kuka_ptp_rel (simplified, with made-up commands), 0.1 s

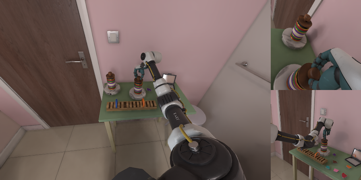R joints 50 44 66 48 -83 -22, 574 -552 189, 0 0 -100, 99 11 0, 25, tips 15 28 124, 24 67 125, 6 67 125, -10 40 61, -21 40 56. Torso joints 302. Head -41 38. Camera 91 -63 650, 55 -52 -66, -66 -75 4

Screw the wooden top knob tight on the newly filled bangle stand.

PTP_REL {A1 -1.40, A2 -1.72, A3 2.62, A4 -7.97, A5 -0.48, A6 11.35}
GRIP(10.1)
